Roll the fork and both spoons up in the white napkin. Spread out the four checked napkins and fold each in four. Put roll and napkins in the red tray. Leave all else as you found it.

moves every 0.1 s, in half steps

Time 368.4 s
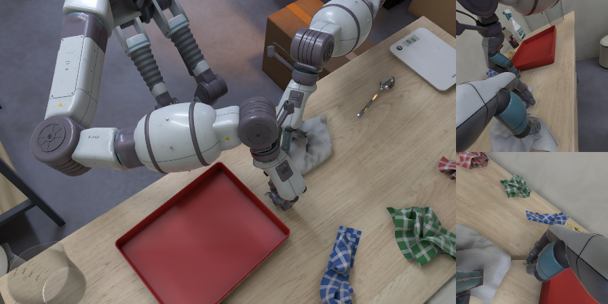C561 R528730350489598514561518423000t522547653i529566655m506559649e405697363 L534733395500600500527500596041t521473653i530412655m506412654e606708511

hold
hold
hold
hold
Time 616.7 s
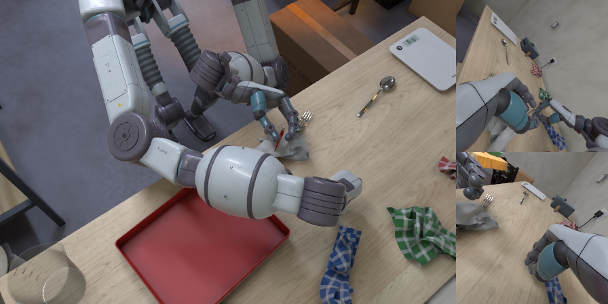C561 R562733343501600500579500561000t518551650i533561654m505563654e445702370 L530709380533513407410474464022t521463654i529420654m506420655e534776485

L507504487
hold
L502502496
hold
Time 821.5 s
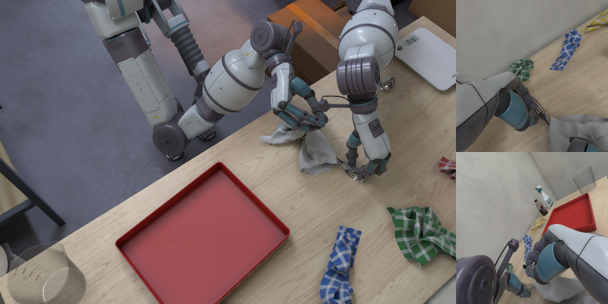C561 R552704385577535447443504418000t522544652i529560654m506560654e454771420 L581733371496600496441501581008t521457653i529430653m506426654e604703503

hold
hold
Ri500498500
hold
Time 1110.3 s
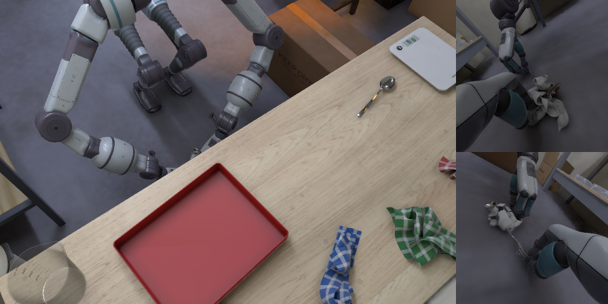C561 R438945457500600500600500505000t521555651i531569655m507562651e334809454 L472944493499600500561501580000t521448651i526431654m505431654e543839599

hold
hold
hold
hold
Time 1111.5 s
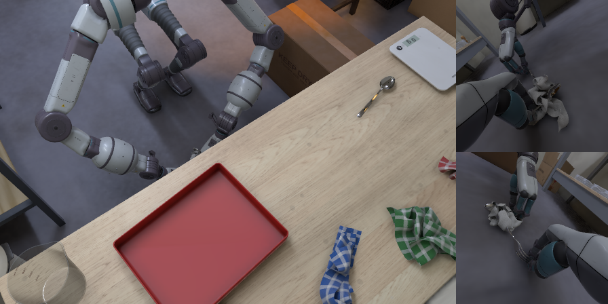C561 R438945457500600500600500505000t521555652i531569655m507562651e334809454 L472944493499600500561501580000t521448651i526431654m505431654e543839599

hold
hold
hold
Rt500520491i497473487
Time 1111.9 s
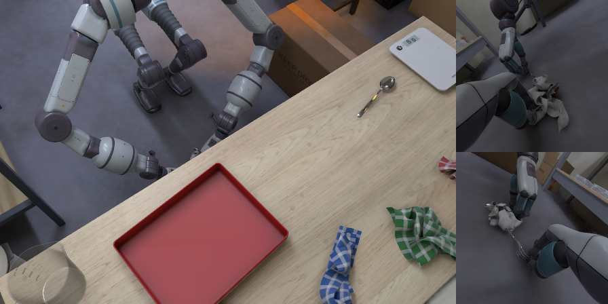C561 R438945457500600500600500505000t521555652i531569655m507562651e334809454 L472944493499600500561501580000t521448651i526431654m505431654e543839599

hold
hold
hold
hold
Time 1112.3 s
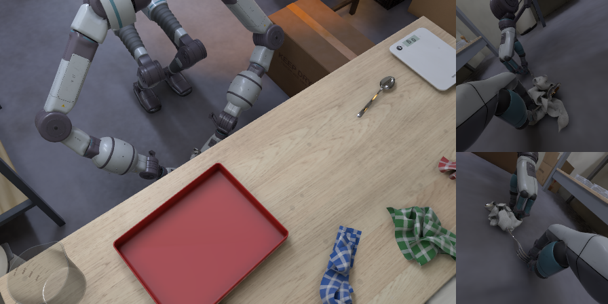C561 R438945457500600500600500505000t522555652i531569655m507562651e334809454 L472944493499600500561501580000t521448651i526431654m505431654e543839599

hold
hold
hold
hold
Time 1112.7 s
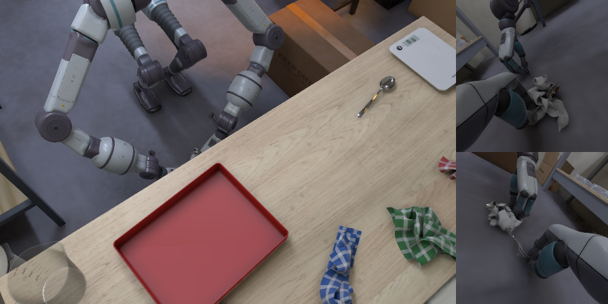C561 R438945457500600500600500505000t522555652i531569655m507562651e334809454 L472944493499600500561501580000t521448651i526431654m505431654e543839599

hold
hold
hold
hold
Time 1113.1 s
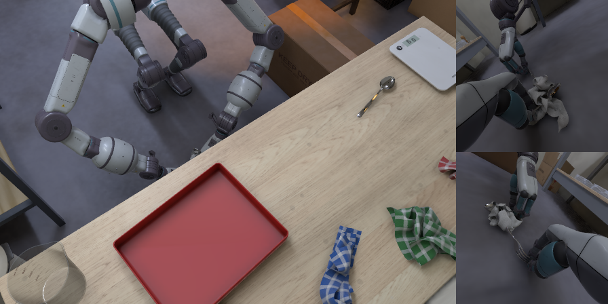C561 R438945457500600500600500505000t522555652i531569655m507562651e334809454 L472944493499600500561501580000t521448651i526431654m505431654e543839599

Rt501520491i497472486
hold
hold
hold
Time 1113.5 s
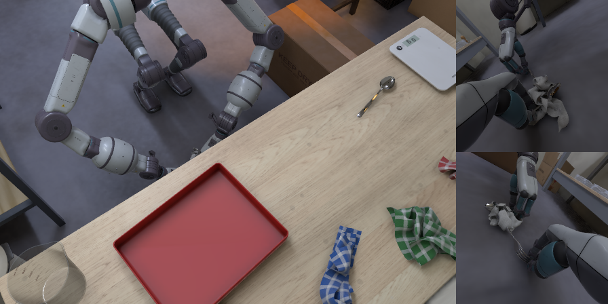C561 R438945457500600500600500505000t522555652i532569655m507562651e334809454 L472944493499600500561501580000t521448651i526431654m505431654e543839599

hold
hold
hold
hold
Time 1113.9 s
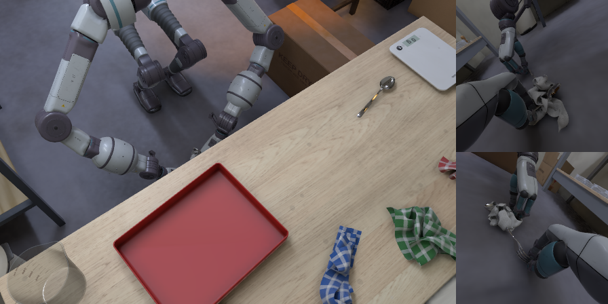C561 R438945457500600500600500505000t522555652i532569655m507562651e334809454 L472944493499600500561501580000t521448651i526431654m505431654e543839599

hold
hold
hold
hold
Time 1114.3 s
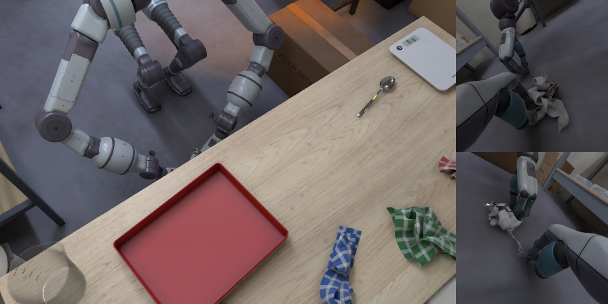C561 R438945457500600500600500505000t522555652i532569655m507562651e334809454 L472944493499600500561501580000t521448651i526431654m505431654e543839599

hold
R496500500
hold
hold
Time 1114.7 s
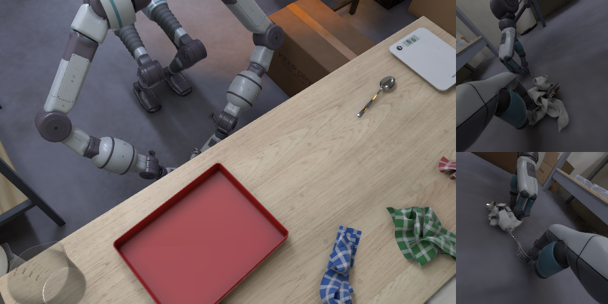C561 R438945457500600500600500505000t522555652i532569655m507562651e334809454 L472944493499600500561501580000t521448651i526431654m505431654e543839599

hold
hold
hold
Rt502520491i497471485
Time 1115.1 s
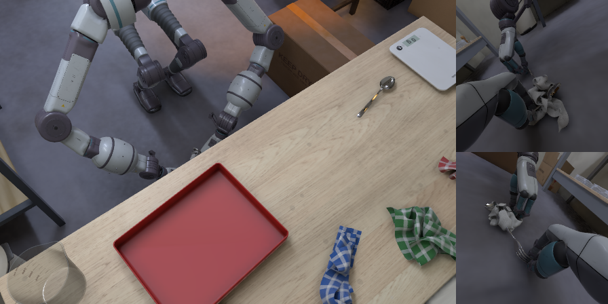C561 R437945457500600500600500505000t522555652i532569655m507562651e334809454 L472944493499600500561501580000t521448651i526431654m505431654e543839599

hold
hold
hold
hold
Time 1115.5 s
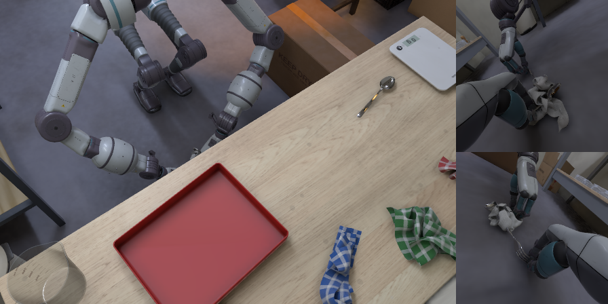C561 R437945457500600500600500505000t522555652i531569655m507562651e334809454 L472944493499600500561501580000t521448651i526431654m505431654e543839599

hold
hold
hold
hold
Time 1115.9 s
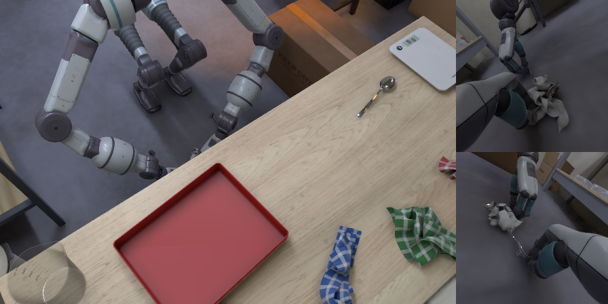C561 R438945457500600500600500505000t522555652i530569655m507562651e334809454 L472944493499600499561501580000t521448651i526431654m505431654e543839599

hold
hold
hold
hold
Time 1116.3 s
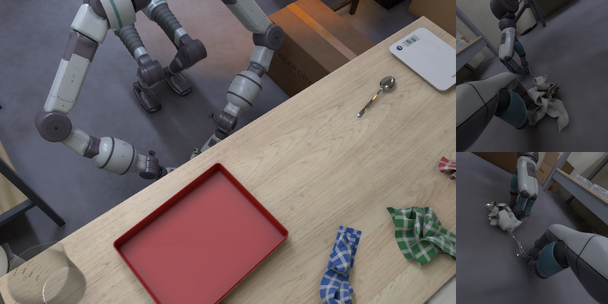C561 R437945457500600500600500505000t522555652i530569655m507562651e334809454 L472944493499600499561501580000t521448651i526431654m505431654e543839599

hold
hold
hold
hold
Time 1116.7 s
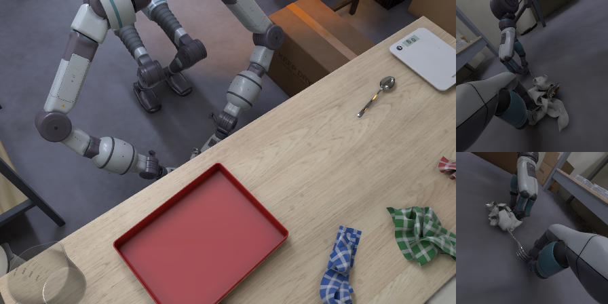C561 R438945457500600500600500505000t522555652i530569655m507562651e334809454 L472944493499600500561501580000t521448651i526431654m505431654e543839599

hold
hold
hold
hold
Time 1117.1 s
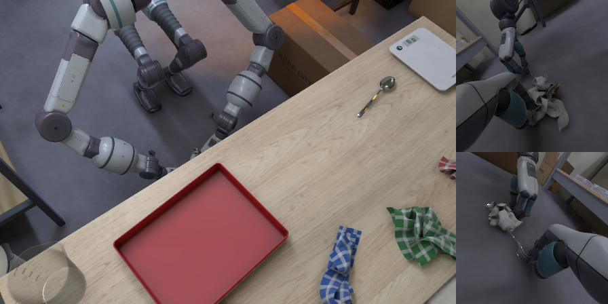C561 R438945457500600500600500505000t522555652i530569655m507562651e334809454 L472944493499600499561501580000t521448651i526431654m505431654e543839599

hold
hold
Rt502519492i498470485
hold
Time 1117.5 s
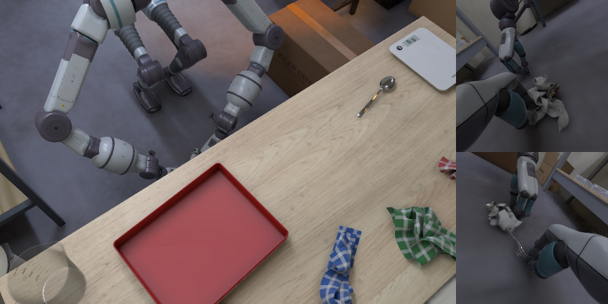C561 R438945457500600500600500505000t522554652i530569655m507562651e334809454 L472944493499600500561501580000t521448651i526431654m505431654e543839599

hold
hold
hold
hold
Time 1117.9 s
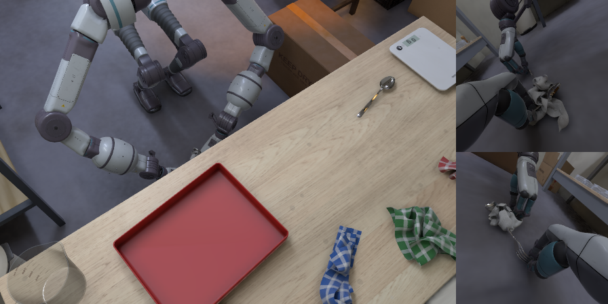C561 R438945457500600500600500505000t522554652i530569655m507562651e334809454 L472944493499600500561501580000t521448651i526431654m505431654e543839599

hold
hold
hold
hold
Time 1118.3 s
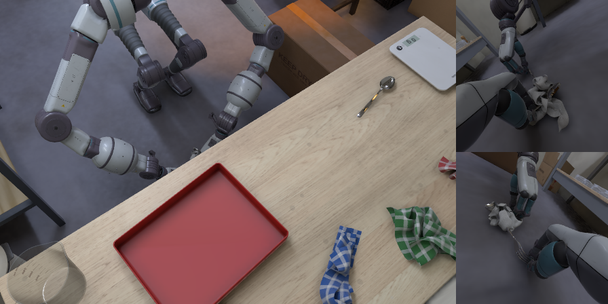C561 R438945457500600500600500505000t522554652i530569655m507562651e334809454 L472944493499600499561501580000t521448651i526431654m505431654e543839599

hold
hold
hold
hold
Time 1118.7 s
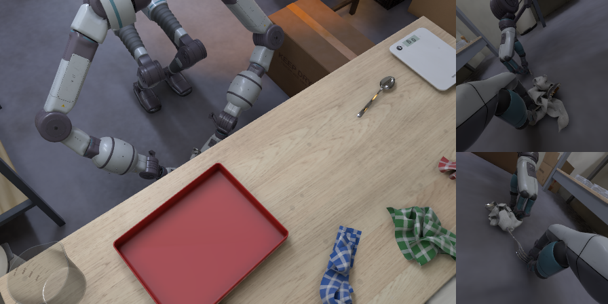C561 R438945457500600500600500505000t522554652i530569655m507562651e334809454 L472944493499600499561501580000t521448651i526431654m505431654e543839599

hold
hold
hold
hold
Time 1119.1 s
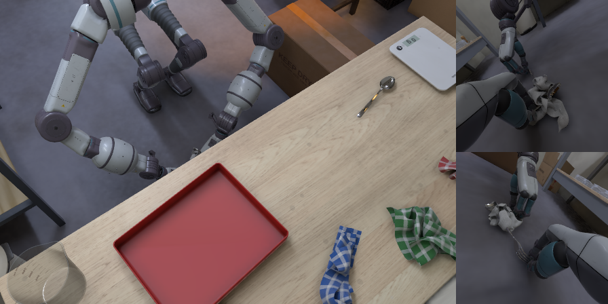C561 R438945457500600500600500505000t522554652i530569655m507562651e334809454 L472944493499600499561501580000t521448651i526431654m505431654e543839599

hold
hold
hold
hold
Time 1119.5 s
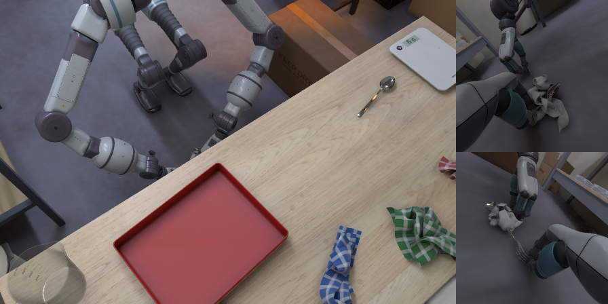C561 R438945457500600500600500505000t522554652i530569655m507562651e334809454 L472944493499600499561501580000t521448651i526431654m505431654e543839599

hold
hold
hold
hold
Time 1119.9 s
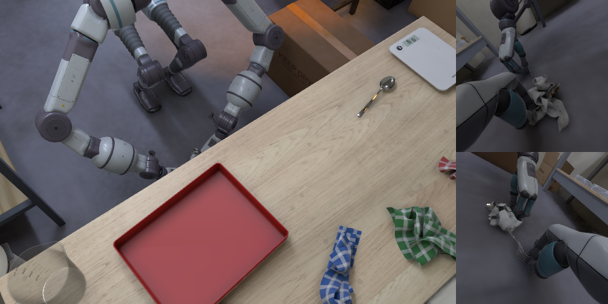C561 R438945457500600500600500505000t522554652i530569655m507561651e334809454 L472944493499600499561501580000t521448651i526431654m505431654e543839599

hold
hold
hold
hold
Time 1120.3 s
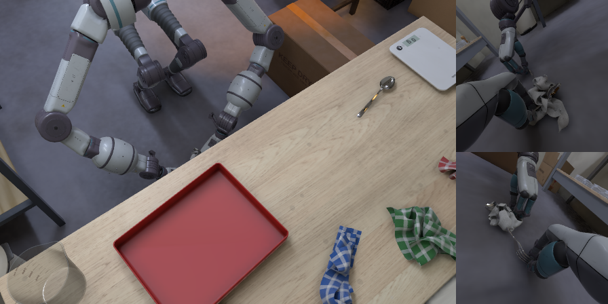C561 R438945457500600500600500505000t522554652i530569655m507561651e334809454 L472944493499600500561501580000t521448651i526431654m505431654e543839599

hold
hold
hold
hold
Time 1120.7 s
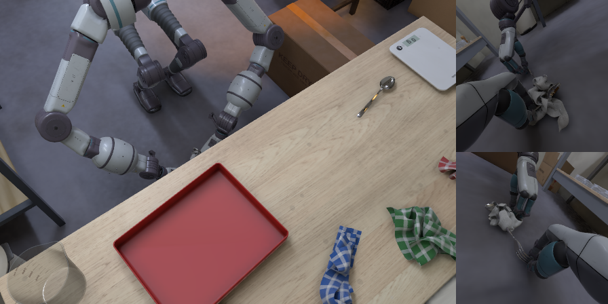C561 R438945457500600500600500505000t522554652i530569655m507561651e334809454 L472944493499600499561501580000t521448651i526431654m505431654e543839599

hold
hold
hold
hold
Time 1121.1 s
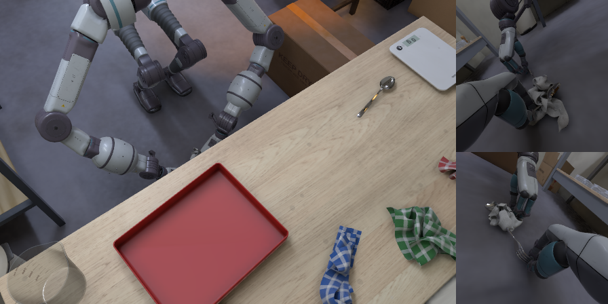C561 R438945457500600500600500505000t522554652i530569655m507561651e334809454 L472944493499600499561501580000t521448651i526431654m505431654e543839599

hold
hold
hold
hold
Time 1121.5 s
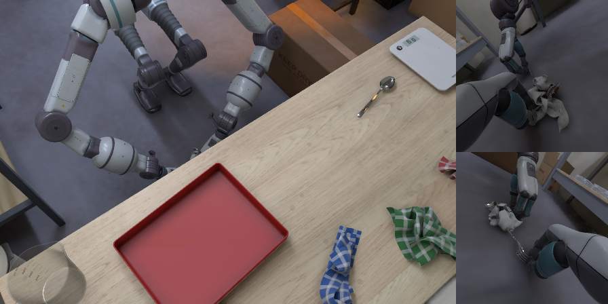C561 R438945457500600500600500505000t522554652i530569655m507561651e334809454 L472944493499600499561501580000t521448651i526431654m505431654e543839599

hold
hold
hold
hold
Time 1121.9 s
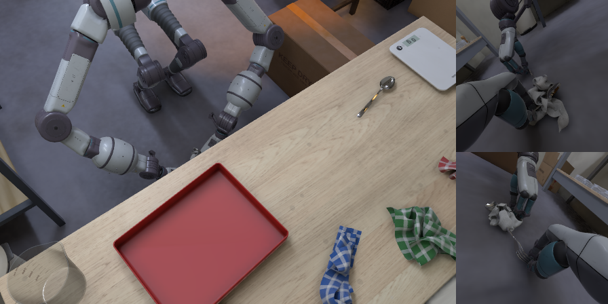C561 R438945457500600500600500505000t522554652i530569655m507561651e334809454 L472944493499600499561501580000t521448651i526431654m505431654e543839599

hold
hold
hold
hold
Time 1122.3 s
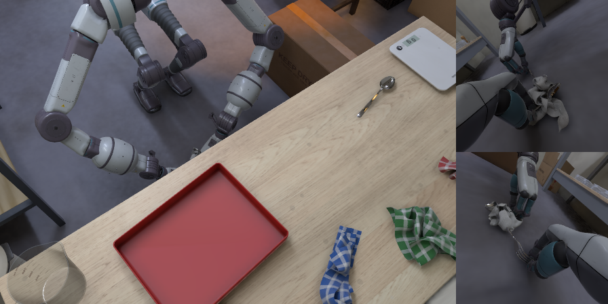C561 R438945457500600500600500505000t522554652i530569655m507561651e334809454 L472944493499600499561501580000t521448651i526431654m505431654e543839599

hold
hold
hold
hold
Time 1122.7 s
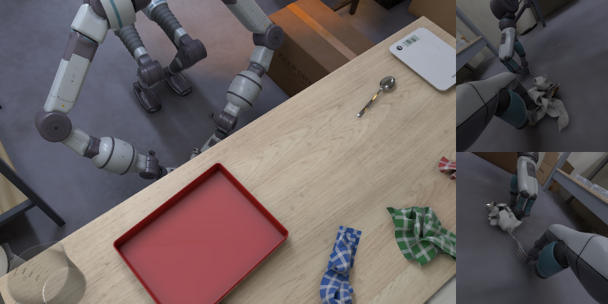C561 R438945457500600500600500505000t522554652i530569655m507561651e334809454 L472944493499600499561501580000t521448651i526431654m505431654e543839599

R498500500 L502502500
hold
L502500500
R500500502 L500500498
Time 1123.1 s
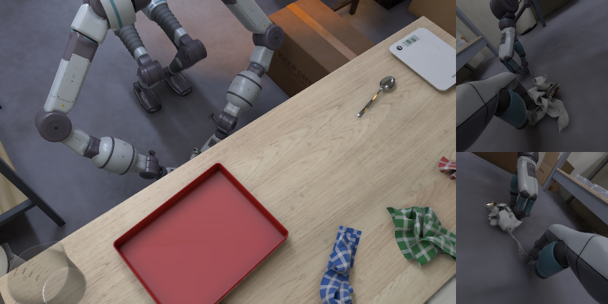C561 R438945457500600500600500505000t521554652i530569655m507561651e333809454 L472944493500600500561501580000t521448651i526431654m505431653e543839599

hold
hold
hold
hold
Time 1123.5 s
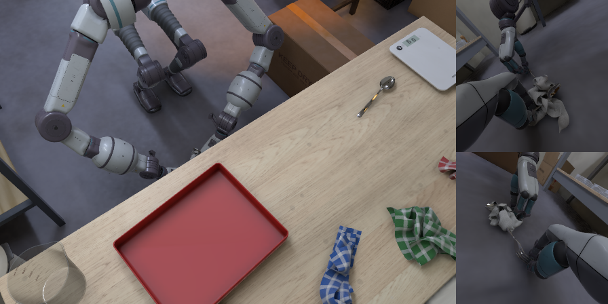C561 R438945457500600500600500505000t521554652i530568655m507561651e333809454 L472944492500600500561500580000t521448651i526432654m505431653e543839599

hold
hold
hold
R500500500
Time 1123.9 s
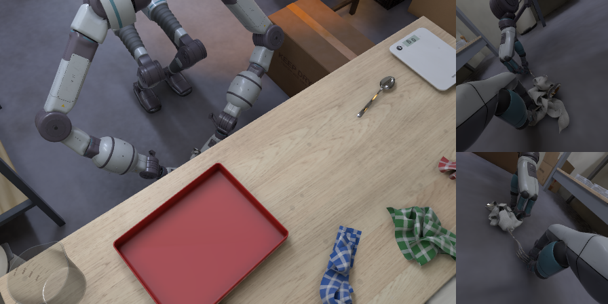C561 R438945457500600500600500505000t521553652i530568655m507561651e333809454 L472944492500600500561500580000t521448651i526432654m505431653e543839599

R500502502
R500504500
R500504502
R500504500
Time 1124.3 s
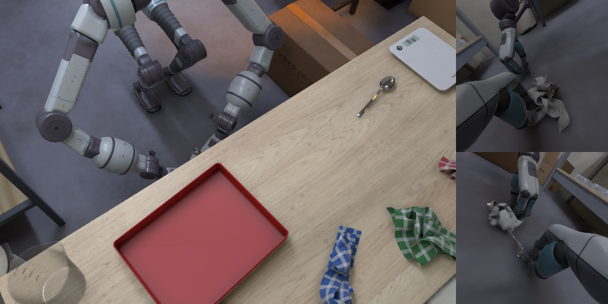C561 R438946457500600500600500505000t521553652i530568654m507561651e334810454 L472944492500600500560500580000t521448651i526432654m505431653e543839599

R500506502
R500508502
hold
hold
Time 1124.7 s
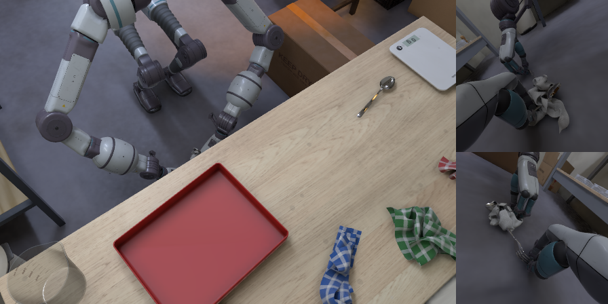C561 R438946457500600500600500505000t521553652i530567654m507561651e334810454 L472944492500600500560500580000t521448651i526432654m505432653e543839599

hold
hold
hold
hold
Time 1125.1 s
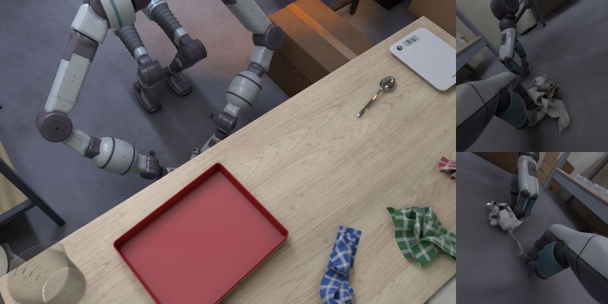C561 R438946457500600500600500505000t521553652i530567654m507561651e334810454 L472944492500600500560501580000t521449651i526432654m505432653e543839599

hold
L500502500
L498502498
hold
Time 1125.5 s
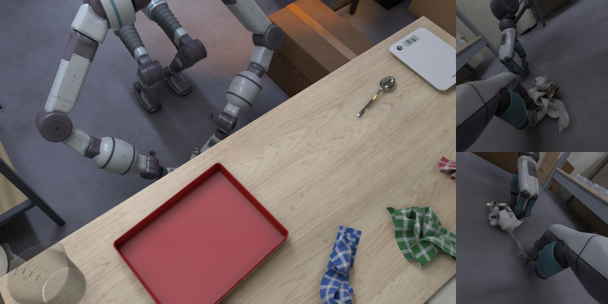C561 R438946457500600500600500505000t521553652i530567654m507561651e334810454 L472944492500600500560500580000t521449651i526432654m505432653e543839599

L498500496
L496500496
hold
Rt503522491i498472485
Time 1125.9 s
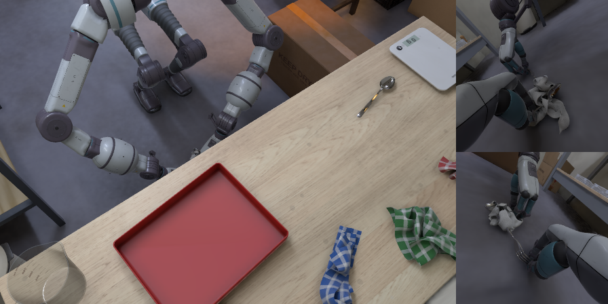C561 R438946457500600500600500505000t521553652i530567654m507561651e334810454 L472944492500600500560500580000t521449651i527433653m505433653e543839599

hold
hold
L496502498
hold
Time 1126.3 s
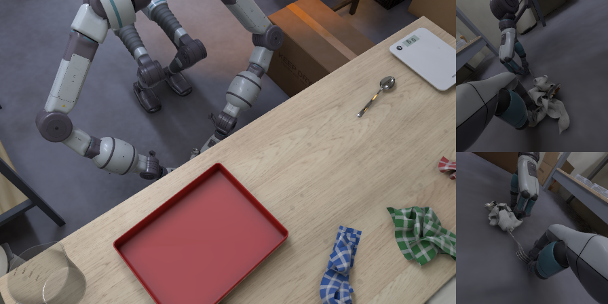C561 R438946457500600500600500505000t521553652i531567654m507561651e334810454 L472944492500600500560500580000t521450651i527433653m505433652e542840599

hold
hold
hold
hold
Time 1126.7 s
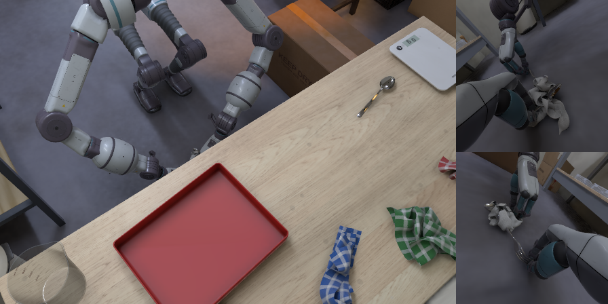C561 R438946457500600500600500505000t521553652i531567654m507561651e334810454 L471944492500600500560500580000t521450651i527433653m505434652e542840599

hold
L496502496
R499508506 Le501498488
R501508506 L497500494
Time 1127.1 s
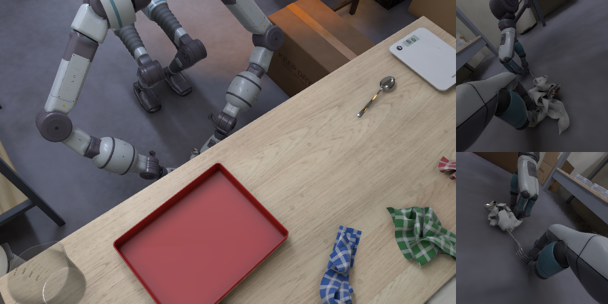C561 R438946457500600500600500504000t521553652i531567654m507561651e334810454 L471944492500600500560500580000t521450651i527434653m505434652e543839598

L495500493
hold
hold
hold
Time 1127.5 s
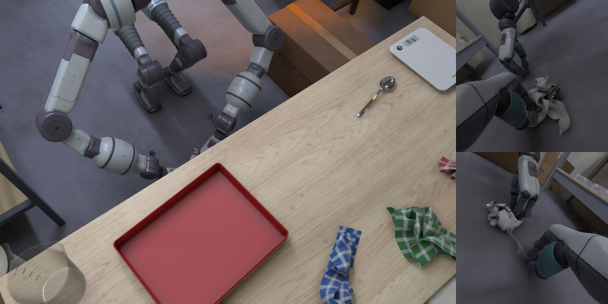C561 R438946457500600500600500504000t521552652i531567654m507561651e334810454 L471944491500600500560500580000t521451652i527435653m506435652e543839598

hold
Rt504522491i498472485
hold
hold
